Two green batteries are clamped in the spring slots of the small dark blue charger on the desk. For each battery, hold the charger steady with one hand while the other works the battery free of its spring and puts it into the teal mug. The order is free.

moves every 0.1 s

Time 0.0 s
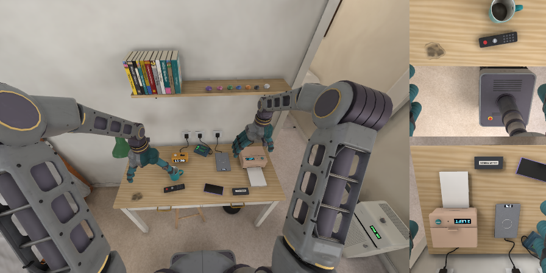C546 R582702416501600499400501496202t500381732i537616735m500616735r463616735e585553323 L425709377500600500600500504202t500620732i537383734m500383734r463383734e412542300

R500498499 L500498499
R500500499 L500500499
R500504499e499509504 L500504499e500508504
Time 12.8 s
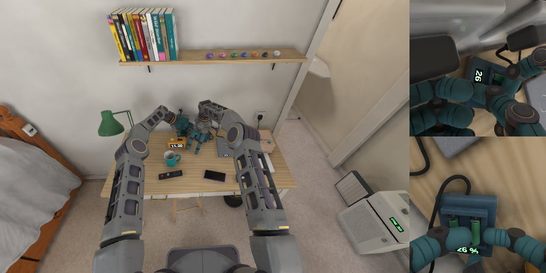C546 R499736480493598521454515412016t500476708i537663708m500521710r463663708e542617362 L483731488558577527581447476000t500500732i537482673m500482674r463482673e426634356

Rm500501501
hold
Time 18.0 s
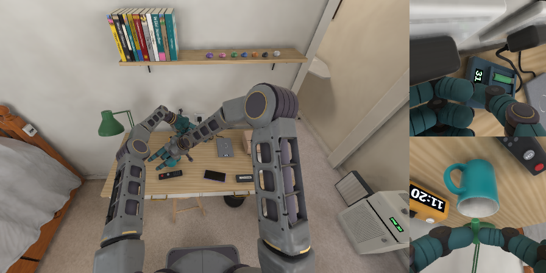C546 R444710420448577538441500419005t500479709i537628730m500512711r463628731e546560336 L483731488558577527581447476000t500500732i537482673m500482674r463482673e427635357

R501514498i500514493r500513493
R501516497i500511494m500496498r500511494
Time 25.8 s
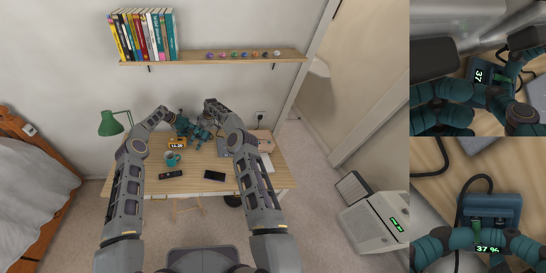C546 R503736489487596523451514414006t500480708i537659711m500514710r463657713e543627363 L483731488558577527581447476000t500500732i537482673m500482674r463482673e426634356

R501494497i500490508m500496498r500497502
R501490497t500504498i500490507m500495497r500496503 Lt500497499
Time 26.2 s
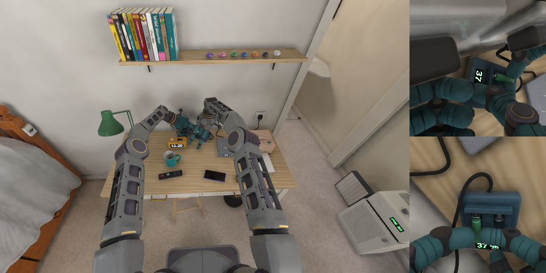C546 R503733489487596523450514414006t500480708i537647720m500514710r463653716e544624363 L483731488558577527581447476000t500500732i537482673m500482674r463482673e426634356

R504477494t500506497i500490506r500490507
R506477493i500491506m500492496r500489507
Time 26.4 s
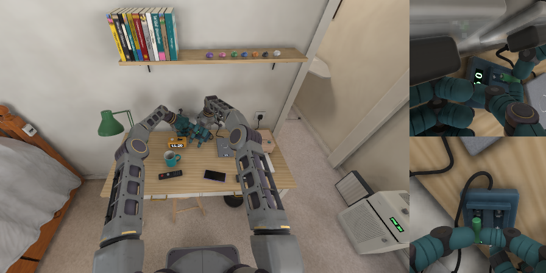C546 R503729488487596524450515414005t500481708i537641724m500514710r463647721e546620362 L482731488558577527581447476000t500500732i537482673m500482674r463482673e426634356

R508479491t500507496i500490506m500491495r500490506
R509481491i500490505m500490495r500490506 Lt500497498
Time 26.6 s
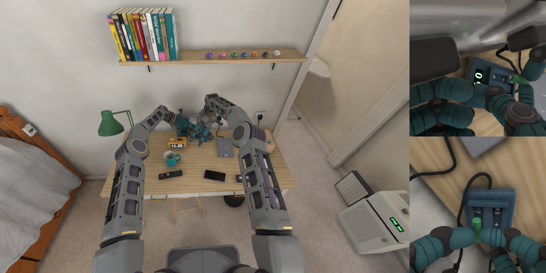C546 R505725487487596524450515414005t500481708i537635727m500514710r463640724e548614361 L482731488558577527581447476000t500500732i537482673m500482674r463482673e426634356

R507484493t500506497i500492504m500491496r500490505
Ri500493503m500492496r500491504
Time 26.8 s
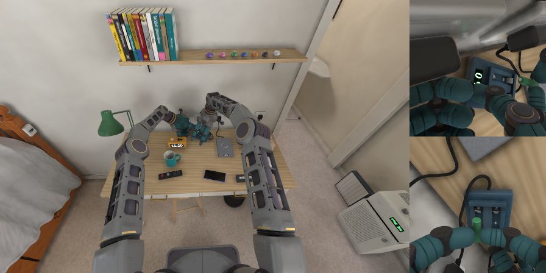C546 R506721486487596524450515414005t500481708i537629730m500514711r463635728e551610361 L482731488558577527581447476000t500500732i537482673m500482674r463482673e426634356

Rt500505497i500495502m500493496r500493503
Rt500503498i500497501m500495497r500494503
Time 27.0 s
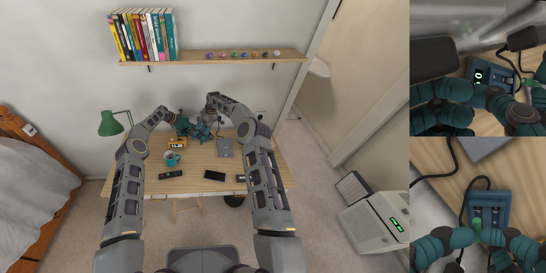C546 R506721485487596523450514414005t500481708i537626731m500514711r463629730e551610361 L483731488558577527581447476000t500500732i537482673m500482674r463482673e426634356

R500498498i500502499r500499501 Lt500498499
Ri500505498r500501499
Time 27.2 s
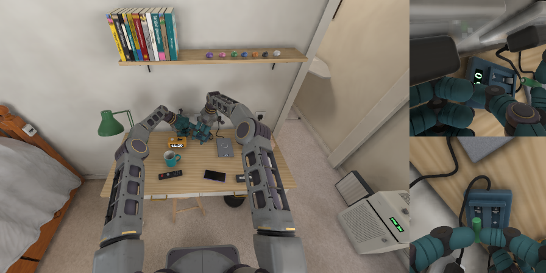C546 R506721485487596523450514414005t500481708i537625732m500514711r463627731e551611361 L483731488558577527581447476000t500500732i537482673m500482674r463482673e426634356

Rr500503498
R495491493500500501500i500505498m500496498r500504498
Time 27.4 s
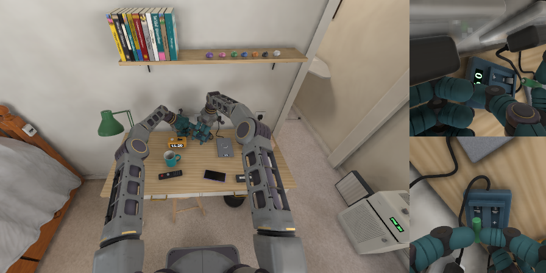C546 R506721485487596523450514414005t500481708i537629730m500514711r463628730e551610361 L483731488558577527581447476000t500500732i537482673m500482674r463482673e426634356

R487476484500500503500i500505497r500506497
R477465473501501505500i500506497r500506497
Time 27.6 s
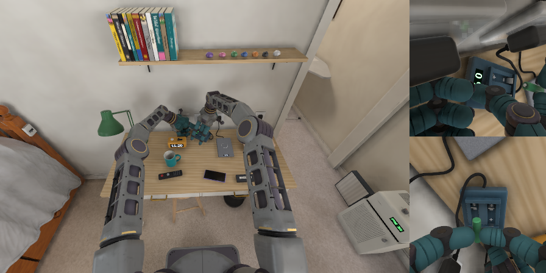C546 R505719484486596523450513414005t500481708i537630730m500514711r463630729e552605359 L483731487558577527581447476000t500500732i537482673m500482674r463482673e426634356

R471463465501501507500i500504498
R466472460501501508500t500504498i500500501m500495497r500499500
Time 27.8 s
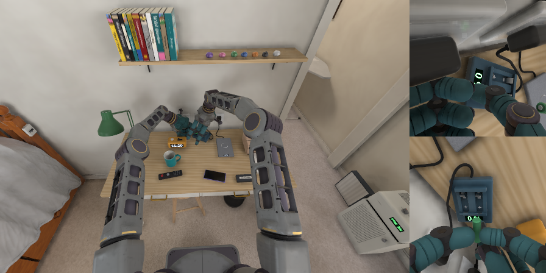C546 R498710476481595526448513415005t500481708i537635727m500514711r463634727e556593355 L482731488558577526581447476000t500500732i537482673m500482674r463482673e426635356

R465480459501501508500i500495502m500494497r500495502
R462488457500500509500i500493503r500493504
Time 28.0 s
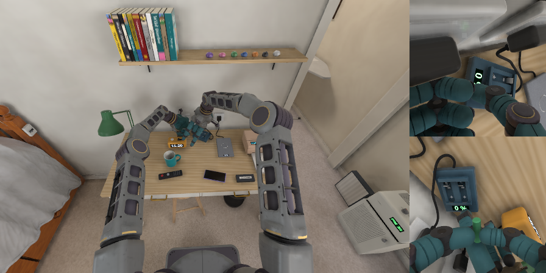C546 R491706468477593528446512416005t500481708i537633728m500514711r463632728e559584351 L482731488558577526581447476000t500500732i537482673m500482674r463482673e426635356

R461493456500500509500t500505497m500493496r500494503
R462498456500500509500i500495502r500495503
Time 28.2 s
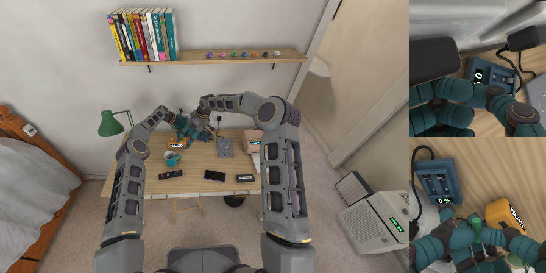C546 R483705460471591530445510417005t500481708i537629730m500514711r463628730e561577347 L483731488558577526581447476000t500500732i537482673m500482674r463482673e426635356

R461499455501500509500i500496502
R461500455501500509500r500498501 Lt500497500
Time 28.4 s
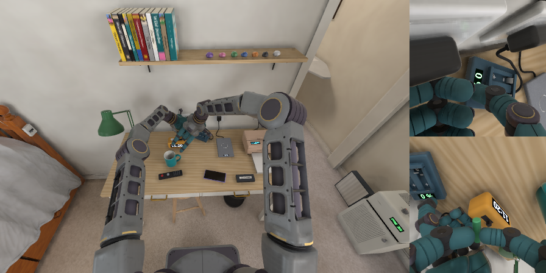C546 R474705451466589532444508418005t500481708i537626731m500514710r463626731e561572344 L483731488558577526581447476000t500500732i537482673m500482674r463482673e426635356

R461500455501500509500
R462503456501500509500
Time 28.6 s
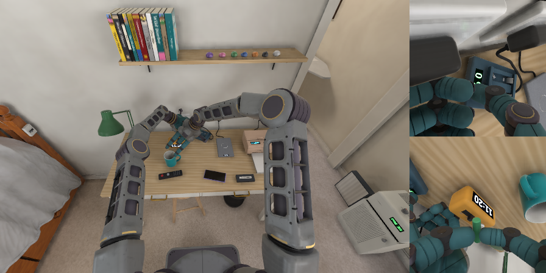C546 R466705442461586534443506418005t500481708i537625732m500514710r463625732e560567341 L483731488558577526581447476000t500500732i537482673m500482674r463482673e426635356

R462504457501499509500
R465506459501499508500
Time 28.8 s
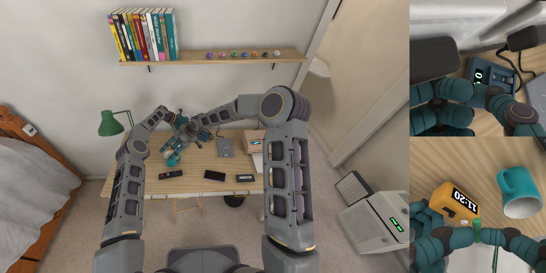C546 R458706434456582535442504419005t500481708i537625732m500514710r463625732e557564339 L482731488558577527581447476000t500500732i537482673m500482674r463482673e426635356

R468506463501500507500
R473507468501500505500
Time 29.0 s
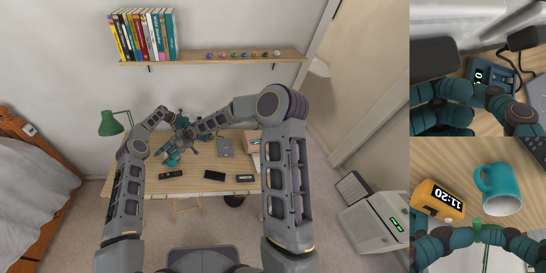C546 R451707426451579537441502419005t500481708i537625732m500514710r463625732e553562337 L482731488558577527581447476000t500500732i537482673m500482674r463482673e426635356

R478507474501499504500 Lt500497499
R485504483501499503500
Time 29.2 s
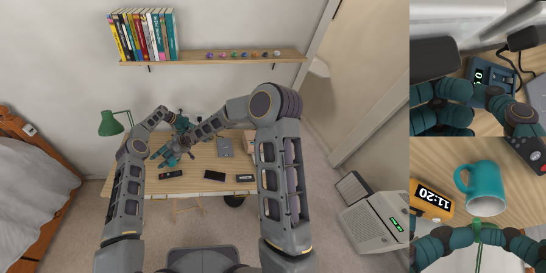C546 R447708422450578538441501419005t500481708i537625732m500514710r463625732e548560336 L483731488558577527581447476000t500500733i537482673m500482674r463482673e427635357

R494502492t500504498i500499500m500495497r500499500 Lt500498498
R499499497m500494497
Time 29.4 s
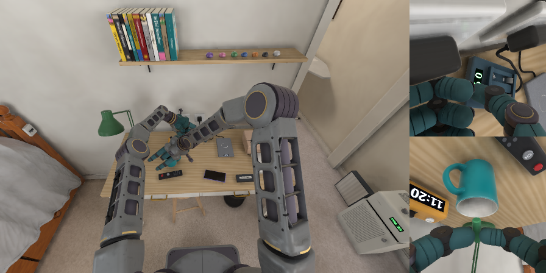C546 R444709419448576538441501419005t500481708i537625732m500514710r463625732e546560336 L483731488558577527581447476000t500500732i537482673m500482674r463482673e427635356

hold
Rt500503498i500501500m500495498r500501500
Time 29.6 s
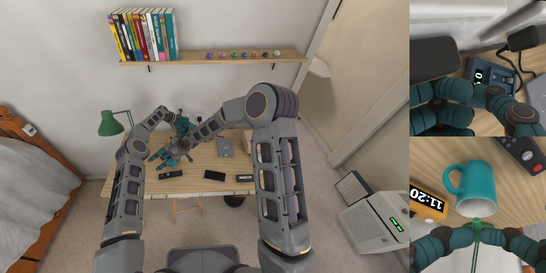C546 R444710419448576538442500419005t500481708i537624732m500514710r463624732e546560336 L483731488558577527581447476000t500500732i537482673m500482674r463482673e426635356

R500502499i500509496m500497499r500509496
R500510499i500513494r500513494 Lt500497499
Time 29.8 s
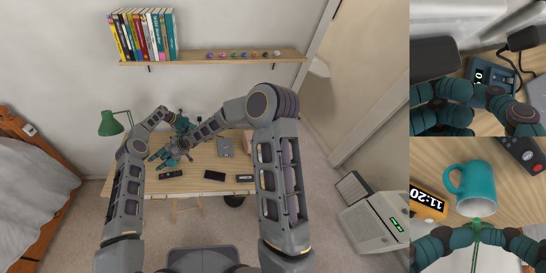C546 R444710419448576538442500419005t500481708i537626731m500514711r463626731e547560336 L483731488558577527581447476000t500500732i537482673m500482674r463482673e426635356

R500515499i500514493m500497498r500514493
R501515499t500502499i500511494r500511494
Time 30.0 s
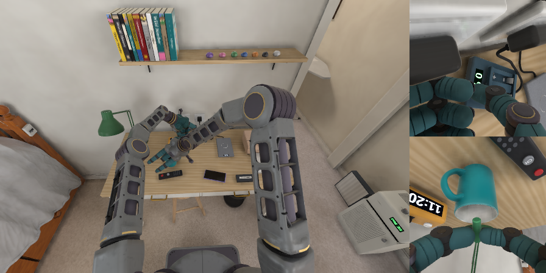C546 R444713419448577537442500419005t500481708i537635727m500514711r463635727e545562337 L483731488558577527581447476000t500500732i537482673m500482674r463482673e426634356

R501512499i500507496
R501510499i500504497r500504497
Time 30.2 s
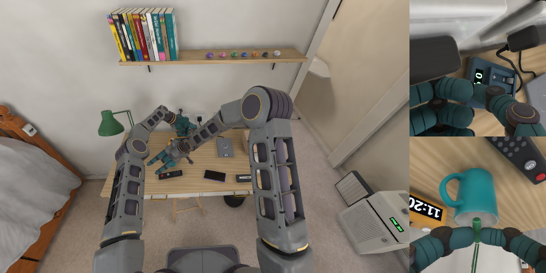C546 R444716419448577537442500419005t500481708i537640724m500514711r463640724e544564339 L483731488558577527581447476000t500500732i537482673m500482674r463482673e426634356

R500505500t500501499i500501500m500498499r500501500
Rt500500499i500497502m500500501r500498502
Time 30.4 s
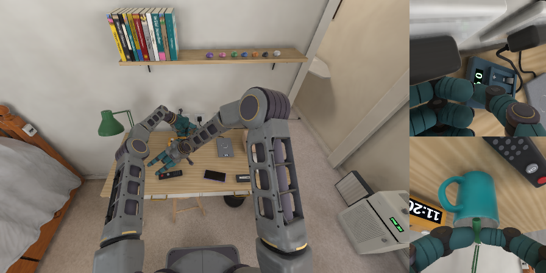C546 R444718419448576537442500419005t500481708i537642723m500514711r463642723e544565339 L483731488558577527581447476000t500500732i537482673m500482674r463482673e426634356

R501499499t500499500m500501500r500497502
Rt500498500m500502500 Lt500496499
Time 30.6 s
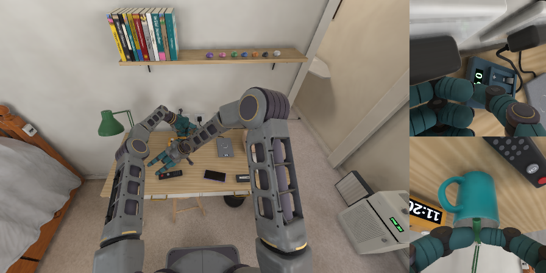C546 R444718419448576538442500419006t500481708i537641724m500514711r463641724e544565339 L483731488558577527581447476000t500500732i537482673m500482674r463482673e426634356

Rt500496500i500502499m500504499r500502499
Rt500495500i500513491m500506500r500514491
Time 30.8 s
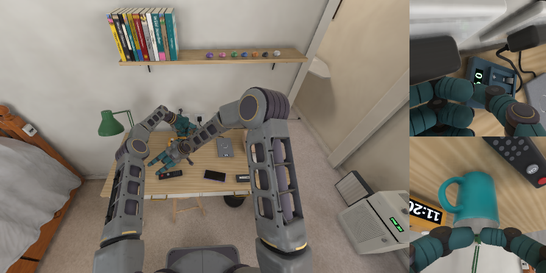C546 R444718419448576538442500419009t500479708i537639725m500516711r463640725e543565339 L483731488558577527581447476000t500500732i537482673m500482674r463482673e426635356

Rt500497500i500519487r500518487
Ri500518486r500517487
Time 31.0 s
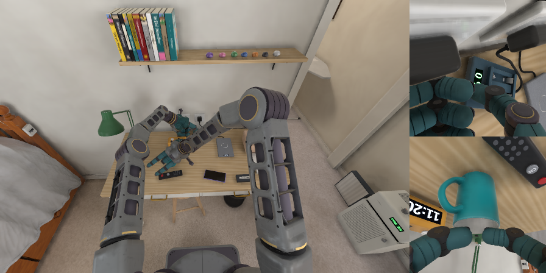C546 R444718419448576538442500419014t500477708i537646721m500519710r463647720e543565339 L483731488558577527581447476000t500500732i537482673m500482674r463482673e426635356

Ri500513490r500512490
Ri500507494m500501500r500508493
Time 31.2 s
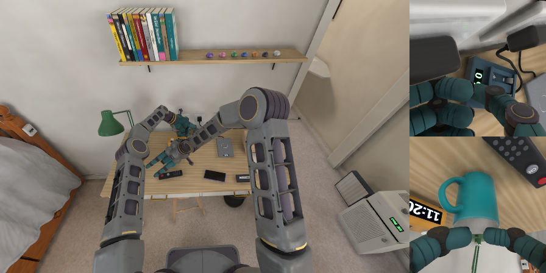C546 R444718419448577538442500419016t500476708i537659711m500521711r463659711e544565339 L483731488558577527581447476000t500500732i537482673m500482674r463482673e426635356

Ri500505496
Rr500503498
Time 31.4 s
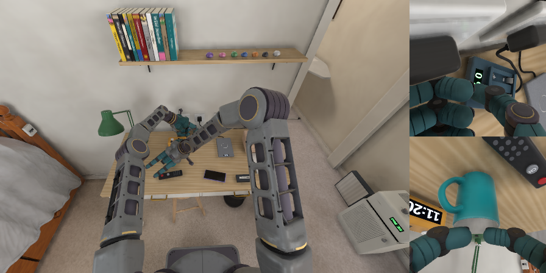C546 R444718419448577538442500419017t500476708i537663708m500521711r463663708e544565339 L483731488558577527581447476000t500500732i537482673m500482674r463482673e426635356

hold
hold
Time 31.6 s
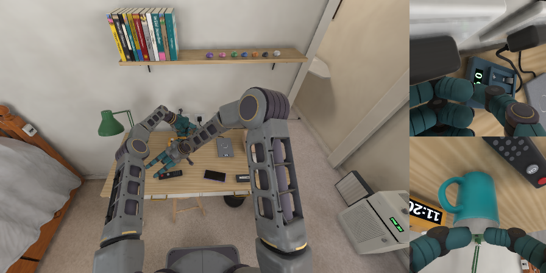C546 R444718419448577538442500419017t500476708i537664707m500521711r463665706e543565339 L483731488558577527581447476000t500500732i537482673m500482674r463482673e426635356

R501483499t500495500m500505500 L503498497499498505500
R505468498t500489500m500511500 L505494496499496509500
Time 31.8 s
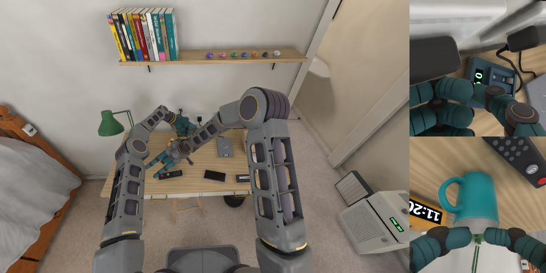C546 R444718419448577538442500419017t500476708i537664707m500521711r463664707e544564339 L483731488558577527582447476000t500500732i537482673m500482674r463482673e426633356

R518458496498502498500t500484501m500516501 L508491494499494514500t500497498
R534464494496504495500t500484509m500517512 L507488494499493516500t500499499
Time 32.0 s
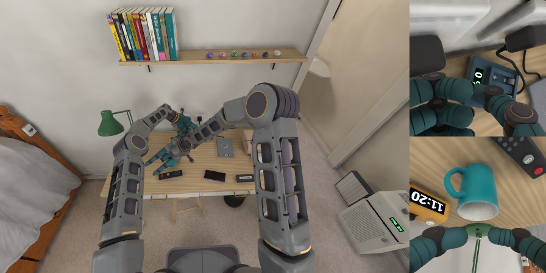C546 R447709418449577538441500419035t500468708i537664707m500531711r463664707e548558334 L484730487549583528587455480000t500497731i537482673m500482674r463482673e428625356

R545472492495505494500t500485516m500515516 L509484494499493518500t500502500e532461500
R552481492495505494500 L509482494500493518500t500503501
